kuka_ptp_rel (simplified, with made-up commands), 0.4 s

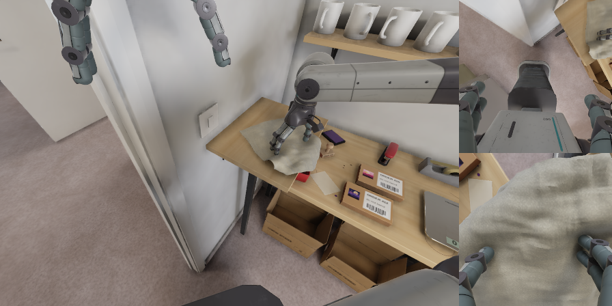R joints -39 118 41 121 105 -76 -52, 487 -350 1076, 0 0 -100, -17 99 0, 111, tips 0 -64 145, 12 64 146, -12 63 146. L joints 153 18 -108 84 -35 100 -28, 340 -7 1418, 0 0 -100, 0 -100 0, 126, tips 0 75 145, 12 -74 147, -12 -74 147. Torso joints 315. Camera 107 -24 1496, 67 -20 -72, -27 -96 2

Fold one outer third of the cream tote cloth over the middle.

R: PTP_REL {A1 1.77, A2 -4.28, A3 -0.82, A4 2.58, A5 -1.97, A6 -2.09, A7 -24.73}
R: GRIP(109.5)
R: SET_index({index_x 0.0, index_y -0.9, index_z 0.5})
R: SET_middle({middle_x 0.0, middle_y -0.7, middle_z 1.2})
